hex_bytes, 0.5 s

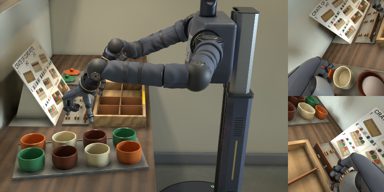R -193 670 1719, 0 100 -3, -85 -1 -53, 9, tips 15 35 125, 24 59 125, 6 59 125, -10 40 66, -22 39 60. L -215 610 1336, 0 100 -1, 83 0 -56, 66, tips 15 9 124, 15 -102 125, 7 -43 74, -10 -40 66, -21 -39 60. Base. Camera 762, 1 37 93, 100 -2 0

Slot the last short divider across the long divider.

8079A08328147D5C78E77800800800800800800800800800800800800800800800800800800800800800503800800800800800800800800800800800800800800800800800800
